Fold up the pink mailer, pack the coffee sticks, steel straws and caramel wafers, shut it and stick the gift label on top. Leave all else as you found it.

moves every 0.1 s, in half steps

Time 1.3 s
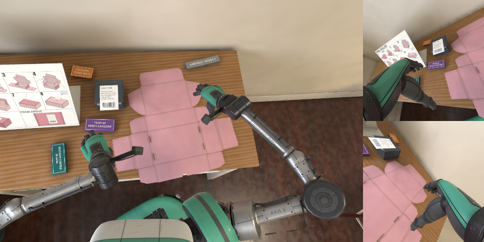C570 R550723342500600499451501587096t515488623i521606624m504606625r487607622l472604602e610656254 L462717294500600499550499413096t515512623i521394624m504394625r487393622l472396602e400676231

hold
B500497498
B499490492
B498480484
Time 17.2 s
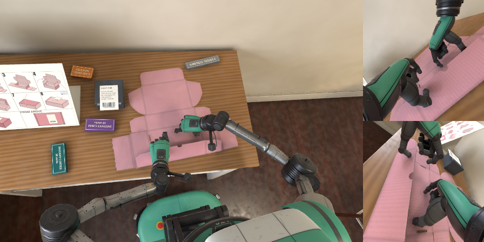C570 R540772327500600501401500513053t515499624i515589625m506544566r490542559l478541553e633714281 L513762309499593537502537407030t516484607i516421609m506457575r490460566l478461559e442694237

Rt500506501 L490484462500488500500t496506506i499496505
Rt500508501i501496501m500500501 L490490462499488502500i500497504
Ri501495500 L488498463499488502500t496509510i499495508
Rt500509501m500500499r500501499l501501499 L484504467498486499500t497505505i500498503
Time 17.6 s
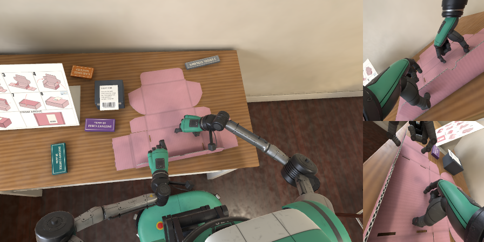C570 R540772327500600501401500513053t515499624i515589625m506544568r490541560l478540554e633714281 L510760300495593537510538408041t512493616i515416616m506457575r490460566l478461559e440694232

Ri501494500m500500498 L478512469499486498500t497506507i500498507e493500481
Rr500501498 L471516471501490496500t499499503i500498503e488494476
Ri500495501l500500499 L453520474502492492500t503502506i500497508
Rt500508501 L437524480502494486500t505499503i500497503
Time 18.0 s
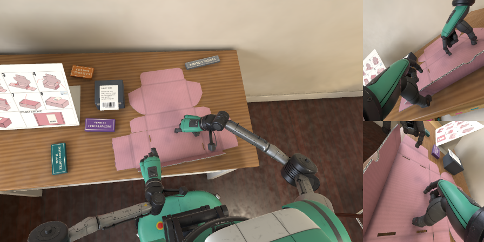C570 R540772327500600501401500513053t515499624i515589625m506544566r490542558l479541553e633714281 L502763293497592538519538409046t511496622i515412623m506457575r490460566l478461559e437693225

L426522491502498480500t505503503i501494504
Rm500500501r500500501l500500501 L426518506502500480500t503503501i500495501
L445504539497500487500t503504501
L474488570491500493500t501503500
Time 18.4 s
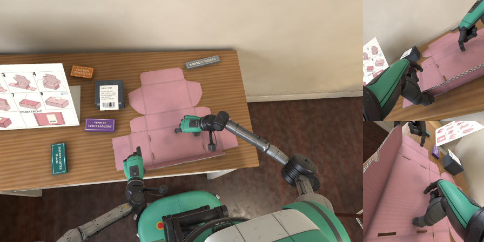C570 R540772327500600501401500513053t515499624i514589625m506544567r490542559l478541554e633714281 L490765297508592538524535409053t516499624i515407625m506457575r490460566l478461559e432686214

Rt500509501i501495501m500500499r499500499 L503482584485500496500t500501500e506492552
Rl500500499 L525482582483500495500t499499500e513496570
Ri501494500 L551486564483500495500t499497501e520502576
Ri501494500 L569490544482500497500
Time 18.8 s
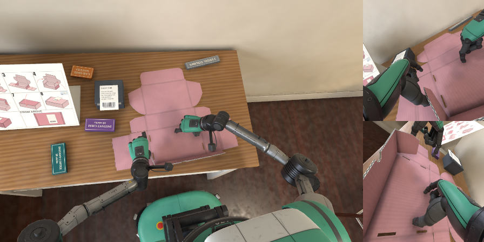C570 R540772327500600501401499513053t515499624i514589625m506544566r490542558l478541553e633715281 L497762311511596527525523406054t514501624i515407625m506457575r490460566l478461559e435685227

Rt500510501m500500499 L579500520482500497500t501497501
Rr500501499 L576508503485500496500
L549510497490500497500t502499500
Rt500509501
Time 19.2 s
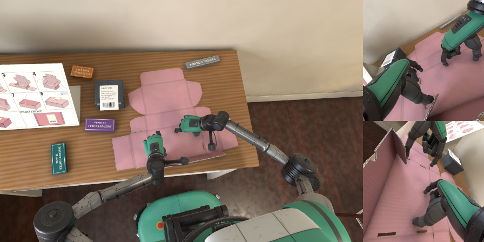C570 R540772327500600501401500513053t515499624i514589625m506544565r490543558l478541553e633714281 L510763311513598518525515404051t514498625i515407625m506457575r490460566l478461559e440689238

Ri501495501 Lt502501500
Rm500500501 L499502504498500499500t502501500
Rr500499501 L501502504t502502500
hold
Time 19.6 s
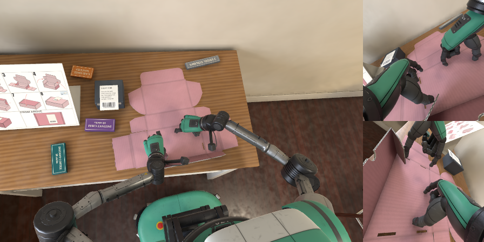C570 R540772327500600501401499513053t515499624i515589625m506544565r490542558l478541553e633714281 L510763311513598517525514404052t515498625i515407625m506457575r490460566l478461559e441689238

hold
hold
L500504506t501502500
L499504510
hold
